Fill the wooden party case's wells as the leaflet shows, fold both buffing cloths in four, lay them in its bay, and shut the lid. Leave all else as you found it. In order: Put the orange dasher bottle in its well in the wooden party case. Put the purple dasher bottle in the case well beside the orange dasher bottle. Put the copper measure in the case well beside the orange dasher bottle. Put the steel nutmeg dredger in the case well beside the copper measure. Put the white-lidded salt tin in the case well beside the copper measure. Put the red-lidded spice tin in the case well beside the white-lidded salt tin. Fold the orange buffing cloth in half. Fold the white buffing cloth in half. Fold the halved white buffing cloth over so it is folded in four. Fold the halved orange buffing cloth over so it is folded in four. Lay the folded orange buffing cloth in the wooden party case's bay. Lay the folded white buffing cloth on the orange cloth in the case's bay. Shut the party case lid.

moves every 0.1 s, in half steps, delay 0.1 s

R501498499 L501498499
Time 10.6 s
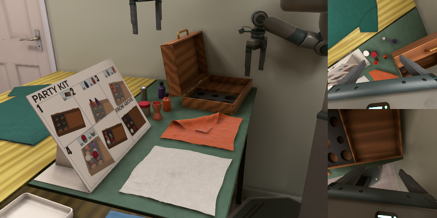C523 R613608619500600500570500571128e691570605 L480548587500600500570500571128e478489503

B499502496
B498507484
B497515469
B495522454
B494528442
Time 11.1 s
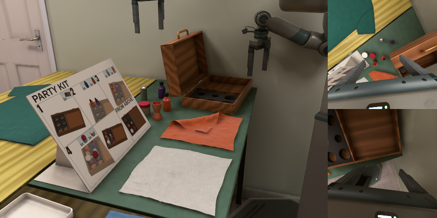C523 R620608616500600500577500564128e695570596 L485548597500600500577500564128e475489510

B493532432
L501498496 B493535427
B493535425
B494534428
B494531434
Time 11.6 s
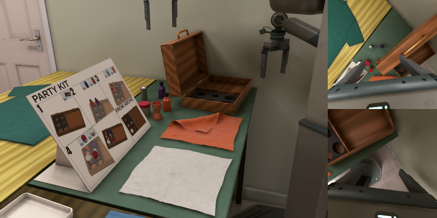C523 R635608603500600500590500544128e704570564 L499548616500600500590500544128e469489538

B494526443
B495520455
B497513470
B499506487
hold
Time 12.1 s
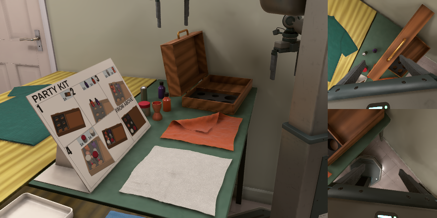C523 R642608594500600500595500531128e706570546 L510548627500600500595500531128e469489553

hold
hold
hold
hold
hold
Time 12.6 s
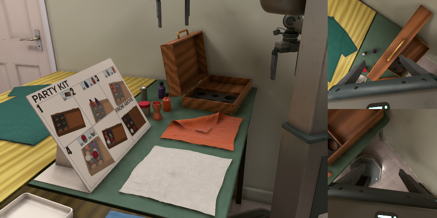C523 R643608595500600500595500531128e706570546 L510548627500600500595500531128e469489553

hold
hold
hold
L496500470504500501492
L489502439508500502480
L480504404512500503500
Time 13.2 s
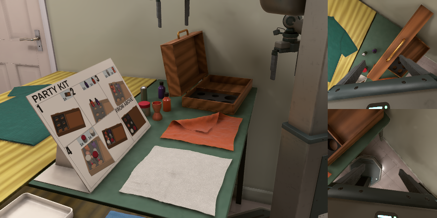C523 R643608595500600500595500531128e706570546 L510548625500600501595500531109e466490549

L475504382514500504488
L472504371515498506500
L472506369515498506487
L474510369515500504500
L476516370515500504484
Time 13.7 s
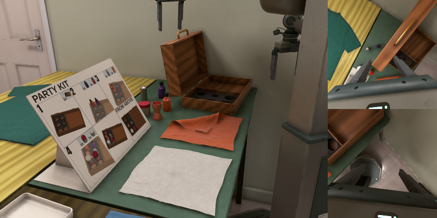C523 R642608594500600500595500531128e706570546 L504550601496599512595500532083e453491524

L477528374517500505500e460496361
L478546380517498507497e468496363
L481572398513500505500
L486596418508500502500
L493614447504500501500
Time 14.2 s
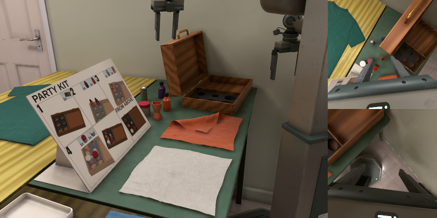C523 R642608594500600500595500531128e706569546 L499559577492597524595500532064e447492497

L497626470
L503632490
L505634503
L506634508e519562522
L506630510e520558526
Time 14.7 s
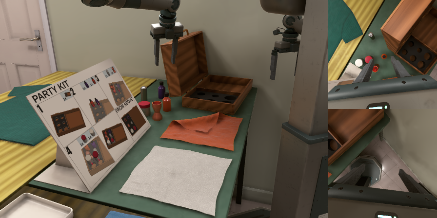C523 R642608595500600500595500531128e706570546 L498586572492597524595500532064e449503495

L506614510
L504592507
L503556503
L504526501
hold
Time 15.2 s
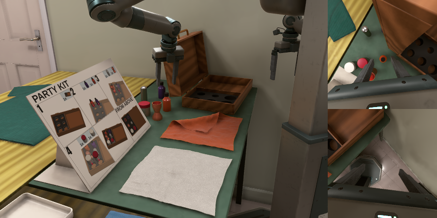C523 R642608595500600500595500531128e706570546 L499607574492597524595500532064e452512498

hold
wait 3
L502496499
L502494499
hold
hold
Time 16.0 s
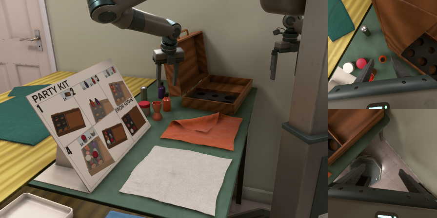C523 R642608595500600500595500531128e706570546 L499607574492597525595500532064e452512498

hold
L500520500
L500544500
L500566500
L502572501500500500497
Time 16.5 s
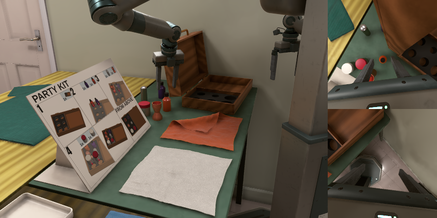C523 R642608595500600500595500531128e706570546 L499614574492597524595500532064e453514499

L502572499
L502566499502500501490
L502558499
L501548498
L501530498e508512510
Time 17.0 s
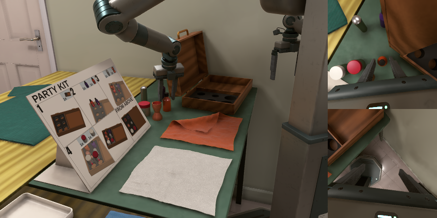C523 R642608595500600500595500531128e706570546 L499626575492597525595500532051e457522500

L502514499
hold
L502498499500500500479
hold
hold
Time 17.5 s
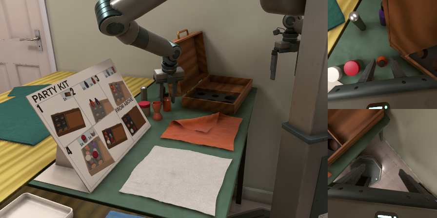C523 R642608595500600500595500531128e706570546 L499629575492596525595500532037e457522501

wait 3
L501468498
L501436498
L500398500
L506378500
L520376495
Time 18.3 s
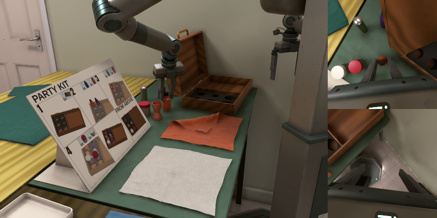C523 R642608595500600500595500531128e706570546 L499618575492596525595500532038e454516499

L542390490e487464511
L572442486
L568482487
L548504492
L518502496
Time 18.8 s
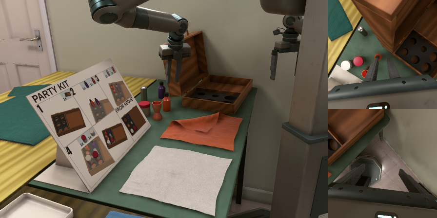C523 R642608595500600500595500531128e706570546 L509603573492596525595500532030e454514502

hold
hold
L481512501500500500516
L462526504500500500534
L444542508
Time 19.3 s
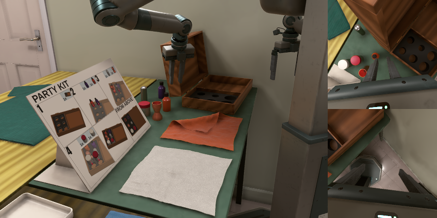C523 R642608594500600500595500531128e706570546 L508604573492596525595500532059e454514501

L442552508
L455564505500500500500
L473572501
L490574499
L498570499500500500487
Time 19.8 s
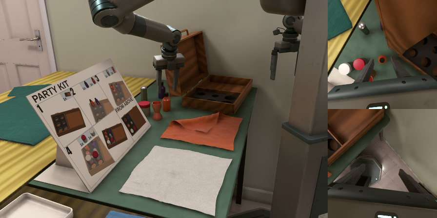C523 R642608594500600500595500531128e706570546 L499617574492597524595500532064e455517499

L502562499
L502552499e513522514
L501534496e510514511
hold
hold
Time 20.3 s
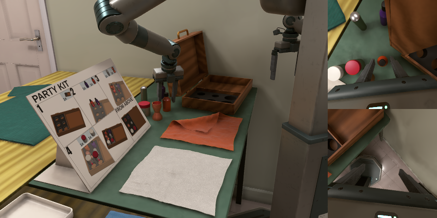C523 R642608595500600500595500531128e706570546 L498629574492597524595500532051e457522500

L502498499499500502475
hold
hold
hold
hold
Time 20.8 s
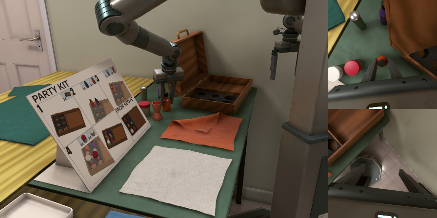C523 R642608595500600500595500531128e706570546 L499629574491597524595500532037e457522501

hold
L501468498
L501434498
L500394500
L506374500
L522370495
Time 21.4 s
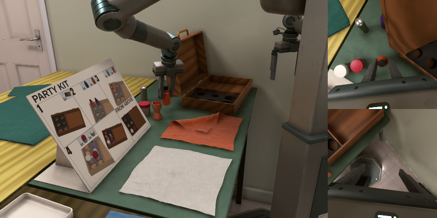C523 R642608595500600500595500531128e706570546 L498615574491597524595500532037e454516499

L548384492e486464513
L584428489e505502536
L610468492e524536558
L617478512e537552578
L607460541501500498500e542542594
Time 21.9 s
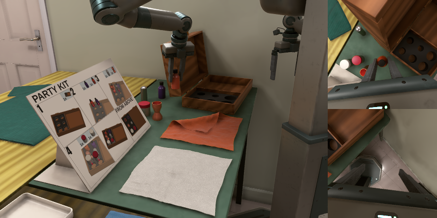C523 R642608595500600500595500531128e706570546 L514600573491597524595501532037e455516506

L587444568e541524604
L574446581e542514606
L567490569e547528589
L564538548e552546563
L550574521e547554533
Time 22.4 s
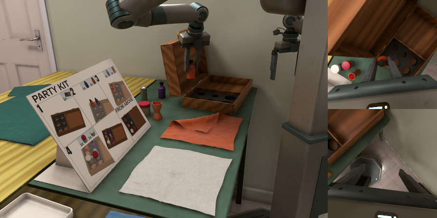C523 R642608595500600500595500531128e706570546 L531595587492597524595500532037e465523525

L533584509e536550512
L515582500e526540496
L506574500e519534492
L501550498502502501500e512522493
Le505510497
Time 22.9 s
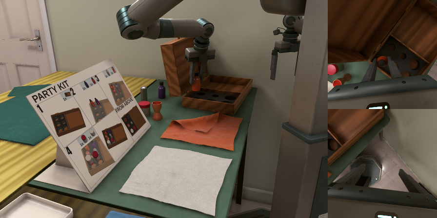C523 R642608594500600500595500531128e706570546 L535612589492597524595500532037e471531526

hold
L501498498
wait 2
L501516498
L501532498
L501540496
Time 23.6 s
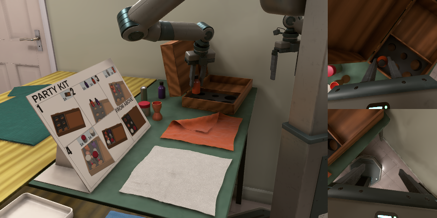C523 R642608595500600500595500531128e706570546 L535615589492597525595500531037e471533525

L501534498
L501528498
L501524498
L501522498
L501522498
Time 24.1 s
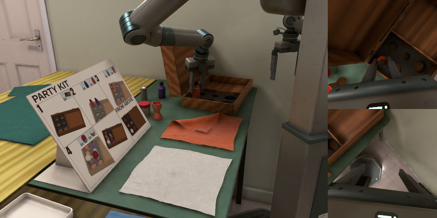C523 R642608595500600500595500531128e706570546 L535621589492597525595500531037e473535524

L501524498
L501522498
L501516498
hold
hold
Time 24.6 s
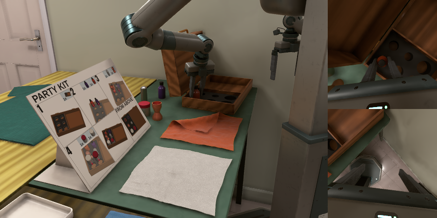C523 R642608595500600500595500531128e706570546 L534626589492597525595500531037e474537524

hold
L501500498500498500510
L501500498500498500508
hold
hold
L501482498
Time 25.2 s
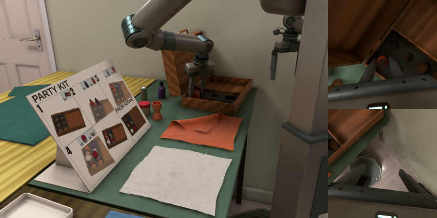C523 R642608595500600500595500531128e706570546 L534626589492597525595500532045e474537524

L501454498e487478509
L500420500e480464513
L502392499e473452518
L495378488
L482376475
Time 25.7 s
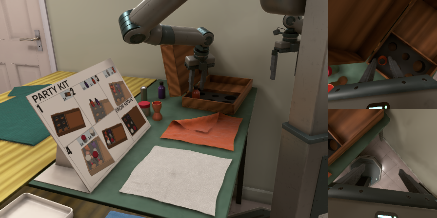C523 R642608595500600500595500531128e706570546 L535613589492596525595500532045e470531526

L461402452499496498508
L441446427497492495500
L423488409496488493507
L414518401494488492500e443452388
L408528408494486492505
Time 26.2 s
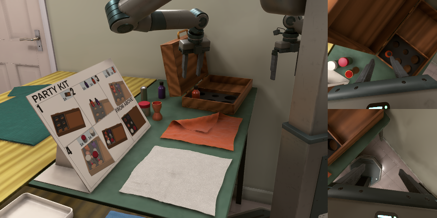C523 R642608595500600500595500531128e706570546 L524599576494597523593497536059e458520510

L405530419494486492500
L411526437492480490500
L425520455489474487500
L437512471486468482500
L447508480485464479500
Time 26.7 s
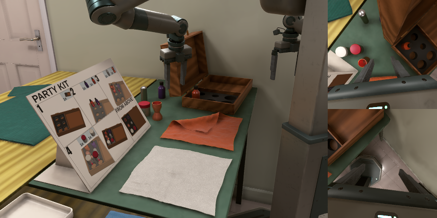C523 R642608594500600500595500531128e706570546 L506605562498599517587493549064e451510492

L448506486485462479500
L447506490487462480500
L446504494487462480500
L445504496487462480500
L448502503487462478500
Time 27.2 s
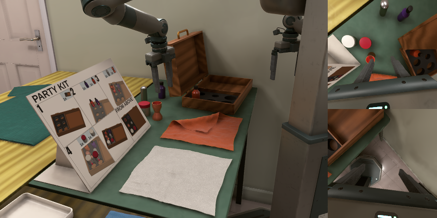C523 R642608595500600500595500531128e706570546 L494607560510599508569487571064e449505487

L450502508485462478500
L457500515485462479500
L463498521487464480500
L472498528487464480500e502504525
L476496535487464480500
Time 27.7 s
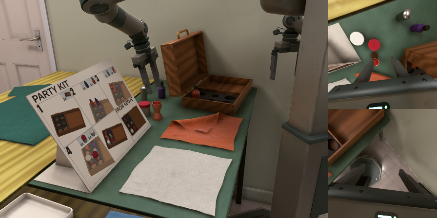C523 R642608595500600500595500531128e706570546 L484607563525597502545487589064e449504488

L483494556487464480500
L492494585487464480500
L506492611488466482500
L523490626488470484500
L534490629489474487500
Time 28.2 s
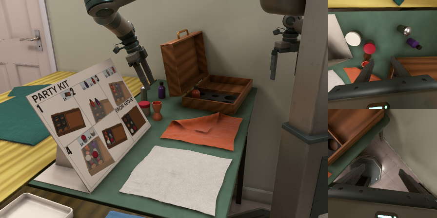C523 R642608594500600500595500531128e706570546 L482607578539592501519492598064e452510503

L543488629491476487500
L547488628493476488500e548530618
L549490627491474487500e554524616
L544496615493476488500
L536508592494482492500
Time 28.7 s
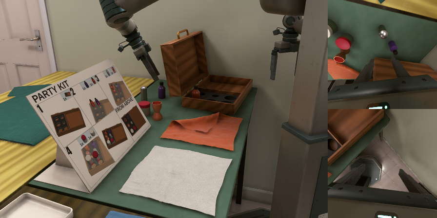C523 R642608595500600500595500531128e706570546 L490605606548588502500498600064e462517526

L524514560
L514508533
hold
L502498501
hold
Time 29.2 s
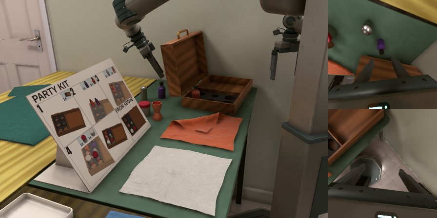C523 R642608595500600500595500531128e706570546 L494607616550587503494500600064e467519534

hold
hold
hold
L501520498
L500544500
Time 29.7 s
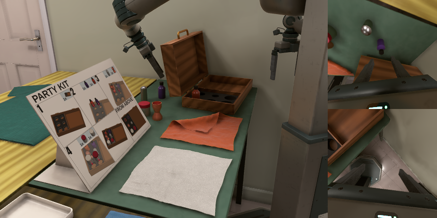C523 R642608595500600500595500531128e706570546 L494607616550587503494500600064e468519534

L500566500
L500572500500500500497
L501570498
L501564496502500501490
L503556497
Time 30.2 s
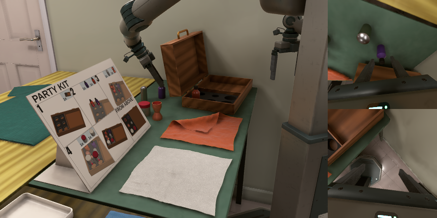C523 R642608595500600500595500531128e706570546 L494622616550586503494500600051e475527539

L503548497
L501530498
hold
L501504498
L502500499499500502475
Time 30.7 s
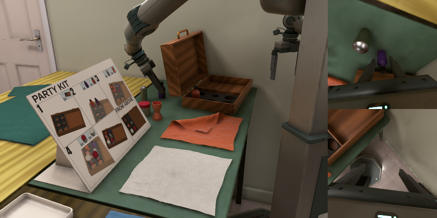C523 R642608595500600500595500531128e706570546 L494629616550586503494500600051e479530541

L502498499
hold
hold
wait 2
L501466498
L501434498e461466482
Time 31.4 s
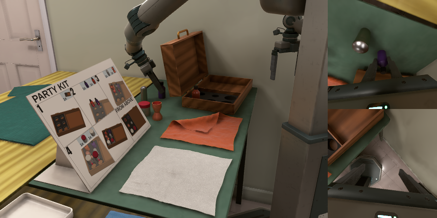C523 R642608595500600500595500531128e706570546 L494629616550587503494500600037e479530541

L498396493e439446465
L496376482501502498500e434438460
L486380457501512498500e436440452
L475394429501526498500e441446447
L464418402499538498500e449454443
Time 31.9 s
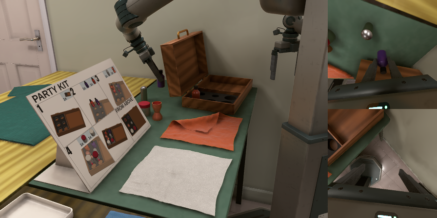C523 R642608595500600500595500531128e706570546 L492608613549587502497499600037e465518530

L458432384499544498500e452460438
L462442370499546498500e454460432
L470450362498548499500e456460424
L488456358498548499500e461462421
L506464359498550499500e466464423
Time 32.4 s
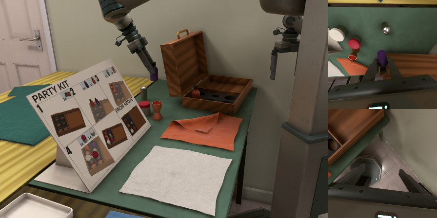C523 R642608595500600500595500531128e706570546 L485595588548587487528499596037e454509514

L526470360499548498500
L540476362499548498500
L556480366498548499500
L567484373498546499500
L580486391498546499500
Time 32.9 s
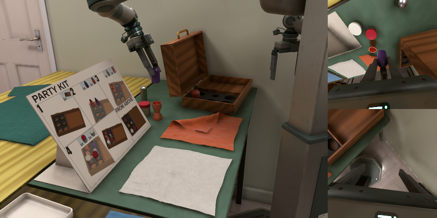C523 R642608594500600500595500531128e706570546 L491590560540587471559500581037e449503499

L589488412499548498500
L598488441499548498500
L602490467498548499500
L606490497498548499500
L611492519500548500500e540544614
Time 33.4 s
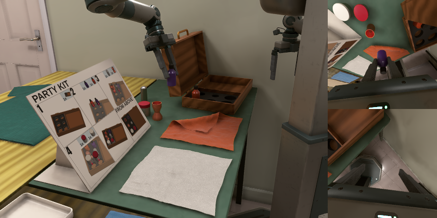C523 R642608594500600500595500531128e706570546 L509588545528587459582500557037e451507504

L615492541500548500500
L618492556500546500500
L618492564501546498500
L612494569501546498500
L601496572501546498500
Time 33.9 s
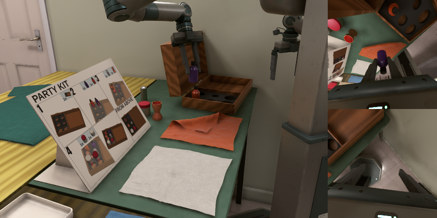C523 R642608595500600500595500531128e706570546 L533587555513586451597500525037e466517533

L587500577502546501500e598504638
L568504586502546501500e597482633
L551510598502548501500e596470624
L524516612502546501500e590456613
L501522622502546501500e588458598
